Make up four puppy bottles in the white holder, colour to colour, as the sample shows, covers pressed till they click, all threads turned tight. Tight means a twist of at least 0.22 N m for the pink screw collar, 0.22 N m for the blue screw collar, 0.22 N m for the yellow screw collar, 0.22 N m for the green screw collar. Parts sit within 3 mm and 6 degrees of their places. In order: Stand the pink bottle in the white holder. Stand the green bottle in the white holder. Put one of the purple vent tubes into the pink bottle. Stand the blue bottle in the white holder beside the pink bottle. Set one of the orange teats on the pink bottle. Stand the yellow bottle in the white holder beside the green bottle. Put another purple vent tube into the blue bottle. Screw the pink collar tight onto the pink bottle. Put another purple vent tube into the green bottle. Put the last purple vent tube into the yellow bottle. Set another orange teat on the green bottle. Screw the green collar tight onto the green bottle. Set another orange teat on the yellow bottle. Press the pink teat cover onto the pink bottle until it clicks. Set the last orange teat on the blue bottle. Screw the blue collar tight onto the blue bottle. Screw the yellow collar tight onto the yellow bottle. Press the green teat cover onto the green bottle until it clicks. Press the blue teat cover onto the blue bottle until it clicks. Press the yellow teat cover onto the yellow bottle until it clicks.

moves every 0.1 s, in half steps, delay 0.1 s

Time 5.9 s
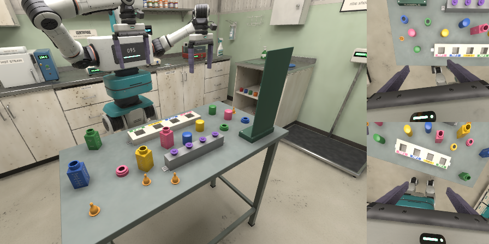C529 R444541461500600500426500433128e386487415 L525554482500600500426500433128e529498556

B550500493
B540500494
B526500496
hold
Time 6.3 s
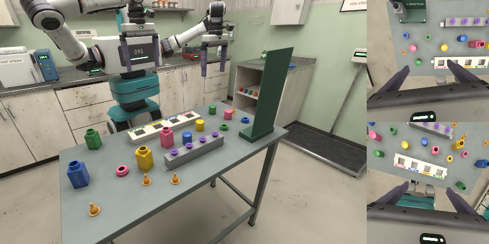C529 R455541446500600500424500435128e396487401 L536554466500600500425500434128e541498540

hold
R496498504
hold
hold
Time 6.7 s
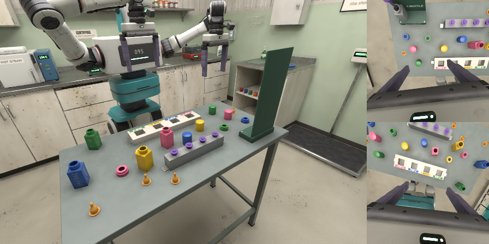C529 R454541447500600500424500434128e395487402 L535554467500600500424500434128e541498541

hold
hold
R479518489502506500460 L481512483500498500460
R459536476502514500460 L460528462500498500460
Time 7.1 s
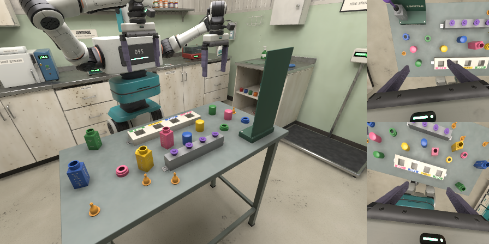C529 R453542446500600500423500436128e394488400 L534555465500600500425500434128e541498539

R440550467504520500460 L443538447500496500460
R432556463504524500500 L435542441500494500500
R430560463504524502460e413542476 L433544439500496500460e485496433
R428560463504524502465e409544484 L433546439498496500468e481498431
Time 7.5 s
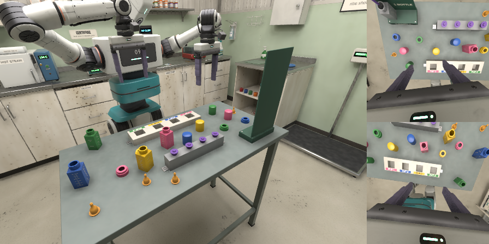C529 R439554438501600503414502450082e377497394 L521564453500600500427501432080e539497525

R428560463504524502500e407550491 L435546439498496500500e479504431
R430560463504524502500 L435544439500494502500e474508427
R430560461504524502500 L433544439
R430560459502524504500 L433544439498496500500
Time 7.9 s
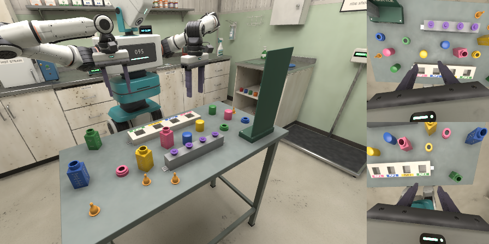C529 R424567430501600507406503466066e355510393 L507574440500600501430501429067e533499509

R432560457502524504500 L433544439498496500500
R434558455504524502500 L435544439498494500500
R432558457504524502500 L435546439498494500500
R430558459502522504500 L433544439498496500500e447524433
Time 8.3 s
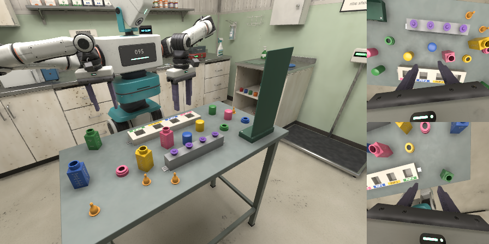C529 R409580420501600510401503484066e335524401 L492583426500600500433500426067e524504493

R428558463502522504500 L435544439498496500500e441524435
R430556469502524504500 L437544441498496500500e439530439
R443546479502520502500 L448536453498496500500
R459534484500512502500 L464524468
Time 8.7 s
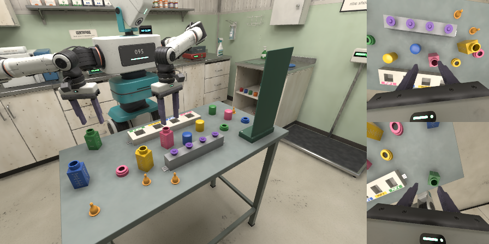C529 R394592414501599512400501501066e320533415 L479593414500600500435500424067e511510480

R480516491500506502500 L483514483
R494504498 L496510494
R500500500
hold
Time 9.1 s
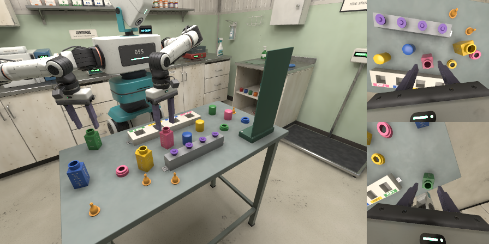C529 R392595413501599512400500503066e317534418 L477595412500600500435500424067e509512478

hold
hold
hold
L500516502
L502534502502502500500
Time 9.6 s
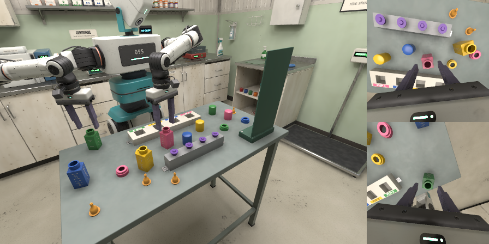C529 R392595412501599512400500503066e318534418 L477596412500600499435500424067e509513478

L502548502
L500554500
L498548500
L500538500
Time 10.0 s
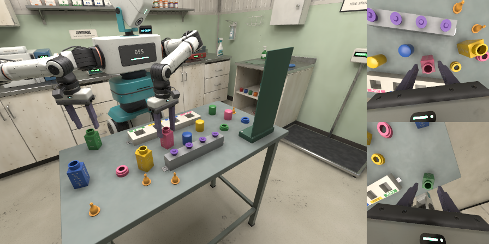C529 R392595412501599512400500503066e318534418 L477607412500600501434501425067e509519476

L502522500
L500508500
hold
L500500500
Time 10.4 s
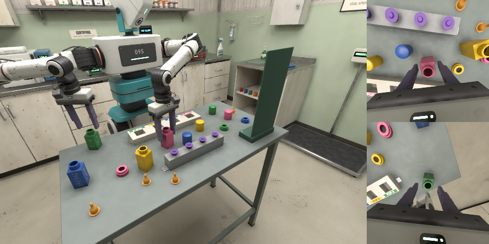C529 R392595412501599512400500503066e318534418 L477610412500600500434500425067e509520476

L502500500500500500460
L500500500500500500460
L500500500500500500460
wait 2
L500500500500500500460
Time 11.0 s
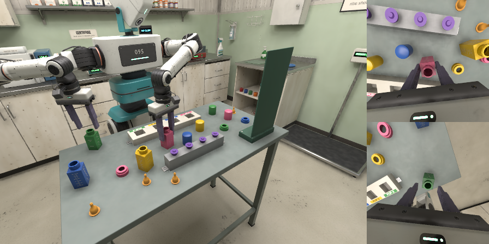C529 R392595412501599512400500503066e318534418 L477610412500600500434501425043e509520476

L500500500500500500490
L500500500500500500490
L500500500500500500490
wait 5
L502472508500502500500
L509444520500504500500
L524440547500508500500e542446540
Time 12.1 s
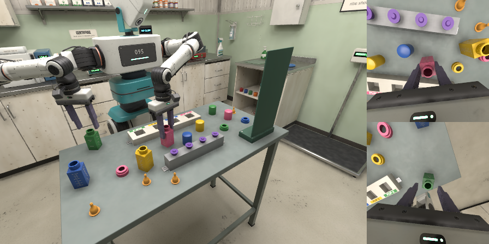C529 R392595412501599512400500503066e318534418 L478604414500600500433500426043e511516478

L536452574500512502500
L542468590500512502500
L545480594502512500500
L547490596504512500500
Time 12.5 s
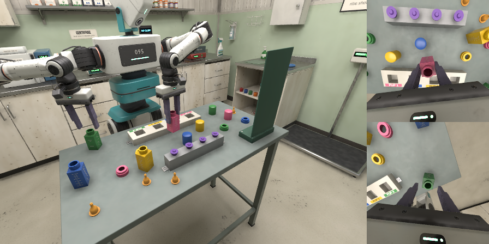C529 R392595413501599512400500503066e318534418 L486596432500600499427499432043e525507493

L547494598502512500500
L547496598502512500500e550484586
L547496598502512500500e544488588
L547498598502512500500e541494592
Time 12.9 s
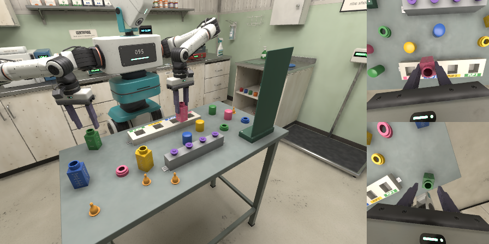C529 R392595412501599512400500503066e317534418 L497594455500600499420499440043e537504512

L547502594502510500500
L536512572502508500500
L524518549502508500500
L511516525
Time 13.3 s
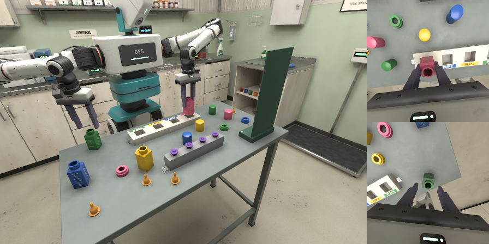C529 R392595413501599512400500503066e317534418 L504597469499600499417499444043e543506529

R500500500 L504510508
L500504500
hold
L500500500
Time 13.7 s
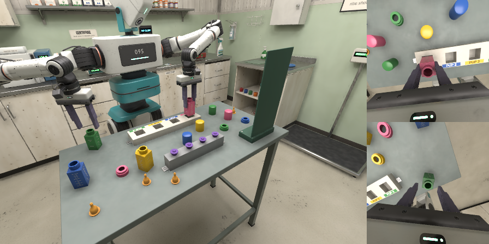C529 R392595413501599512400500503066e318533418 L504598470500600500417500445043e544506529

hold
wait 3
L500504502488500503500
L500508504478500503500
L500508506480500503500
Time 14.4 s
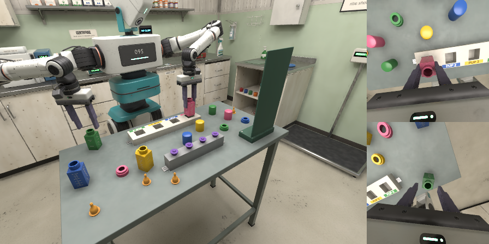C529 R392595413501599512400500503066e318533418 L504599470498599490417493445043e545508535

L500506504490500502500
L500504508
L503502512
L502502506508500498500
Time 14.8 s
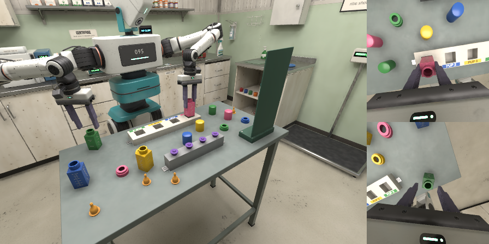C529 R392595412501599512400500503066e318533418 L505600472497599487417491445043e546510540

L500506498516500497500
L498510494520500497500
L498512494518500495500e487488443
hold
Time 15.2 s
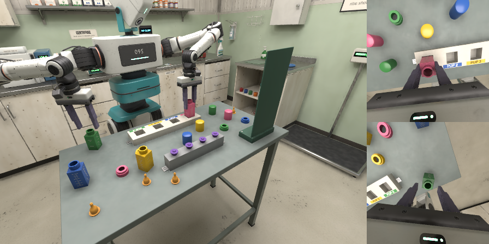C529 R392595413501599512400500503066e318534418 L504602470500600499417499445043e544508529

hold
hold
L500500500
R500502500 L500502500
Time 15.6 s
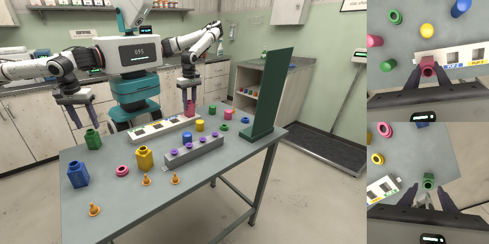C529 R392595413501599512400500503066e318534418 L504602470500600500417500445043e544508529

R500516502 L500510500502500500500
R500534502500498500500 L500518500
R500546502 L500524500500504500500
R500550500 L498524498500508500500
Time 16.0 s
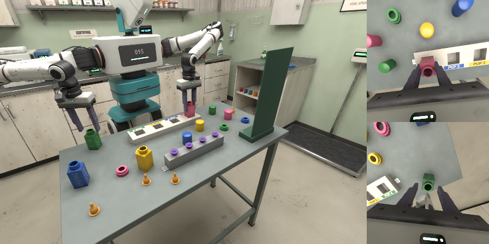C529 R392601413500599513400500502066e317534418 L504605470500600500416500446043e544509527

R500546500 L500518500502510500500
R500538500 L500510500502510500500
R500522500
R502508500
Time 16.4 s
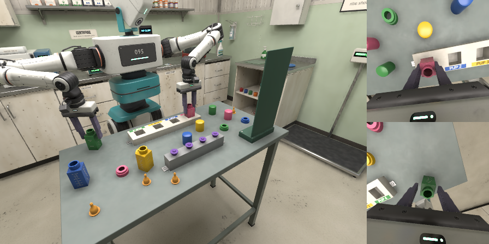C529 R392609413500599512400500502066e318533417 L504607470500600500414500449043e544510526

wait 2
R500500500500500500460 L500504502500506500523
R500500500500500500460
R500500500500500500460
hold
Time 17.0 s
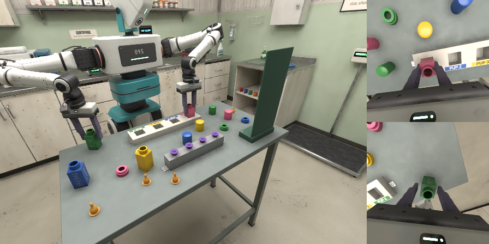C529 R392609413501599512400500502056e318533417 L504608470500600501414500449055e544511526

R500498500500500500460
R500498500500500500490
R500500500500500500490
R500500500500500500490
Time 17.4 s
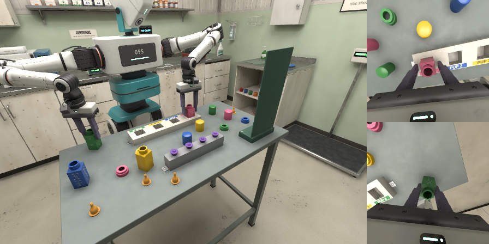C529 R392609413501599512400500502043e318533417 L504608470500600500413500451066e544511526

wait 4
R510472502500494500500 L500470500
R524448507498486500500 L500438498500496500500
R553446517498476500500 L500420490498478502500e491458520
R579456526500470500500 L499418476498456502484
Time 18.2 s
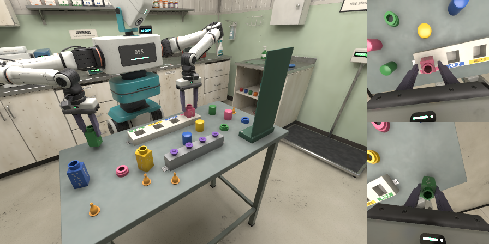C529 R396602414500599511400500495043e323532411 L504599470500600500415500448066e543505529

R594470529502468500500e610456411 L499434448498438502500
R600480531502468500500 L498458422498428502500
R600486529500470500500 L495482408498424502500
R600490531500470498500 L495500404496422504500e470490429
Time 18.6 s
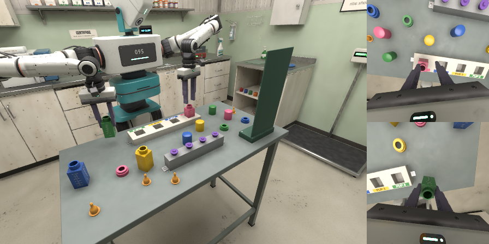C529 R416596421496599511404499471043e350522393 L504586457499600498448498414050e538500520

R602494533502468498500 L497512404496424504500
R598498531502468498500 L497518404496424502500
R577508524502474498500 L497522404496424504500
R551518516502482498500 L497524406494424504500
